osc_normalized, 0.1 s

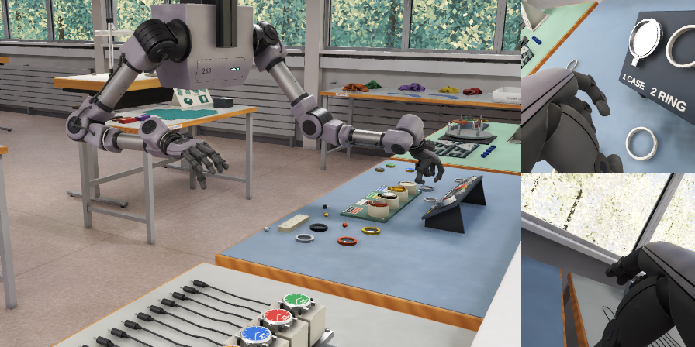R 363 -300 190, 61 13 -78, 79 -16 59, 96, tips 15 -12 123, 26 105 124, 5 106 125, -16 106 122, -40 102 103. L 566 481 57, 0 0 -100, -13 -99 0, 29, tips 15 -16 108, 24 -76 109, 5 -44 74, -11 -40 66, -27 -37 59. Base. Camera 1444 -1272 563, -66 71 -24, 73 68 1

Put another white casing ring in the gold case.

[0.000, 0.000, 0.000, 0.000, 0.000, 0.000, -1.00, 0.000, 0.000, 0.000, 0.000, 0.000, 0.000, 0.000, 0.000, 0.000, 0.000, 0.000, 0.000, 0.000, 0.000, 0.000, 0.011, -0.001, -0.035, 0.000, 0.000, 0.000, 0.40, 0.000, 0.000, 0.000, 0.000, 0.000, 0.000, 0.000, 0.000, 0.000, 0.000, 0.000, 0.000, 0.000, 0.000, 0.000, 0.000, 0.000, 0.000]
